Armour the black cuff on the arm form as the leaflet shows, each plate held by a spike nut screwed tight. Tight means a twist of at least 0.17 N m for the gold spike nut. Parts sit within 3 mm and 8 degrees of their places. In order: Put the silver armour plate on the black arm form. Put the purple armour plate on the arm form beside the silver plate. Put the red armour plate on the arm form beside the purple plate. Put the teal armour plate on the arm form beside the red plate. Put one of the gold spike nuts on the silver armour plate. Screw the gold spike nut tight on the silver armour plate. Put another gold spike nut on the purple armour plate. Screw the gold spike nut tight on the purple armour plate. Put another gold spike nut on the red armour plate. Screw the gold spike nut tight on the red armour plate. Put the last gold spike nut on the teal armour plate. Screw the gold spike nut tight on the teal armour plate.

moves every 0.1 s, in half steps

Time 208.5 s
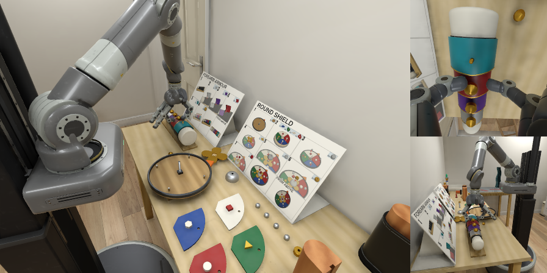C532 R466634506500600500411500454029t500471659i530625657m500523660r470625657e468503429

R546502534t500508497
R512502532t500501500
R486498535m500497499
R485500548t500497501m500494498
R478502530m500491497
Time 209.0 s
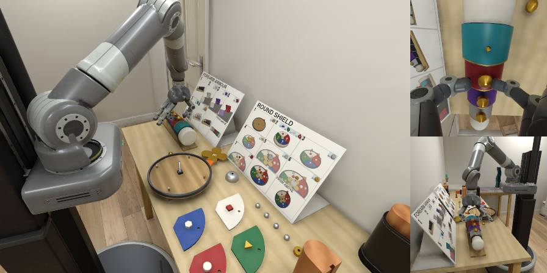C532 R468634516500600500411500454031t500475657i530625657m500530662r470625657e468509434

R452500489m500490496
R452498465m500496498
R489498466m500501500
R515502463t500503499m500502501
R517504448t500506498
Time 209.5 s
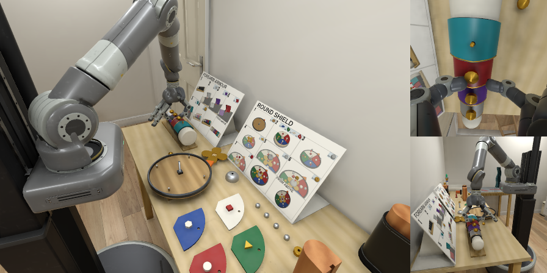C532 R463634511501600500412501453032t500468660i530625657m500523659r470625657e466504432

R502504452t500508498m500501501
R493502477t500510497
Rt500510497
Rt500510496
Rt500510496
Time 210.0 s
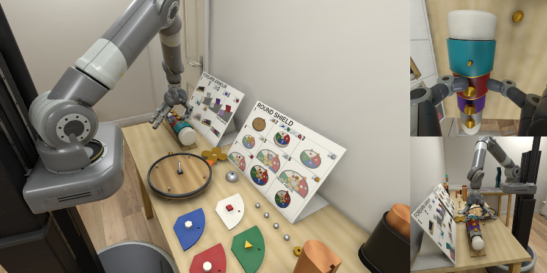C532 R465634506500600500411500455029t500471659i530625657m500523660r470625657e467502429

R508502506
R542500523t500510496
R544500535
R511500534t500501500
R485500537t500496502
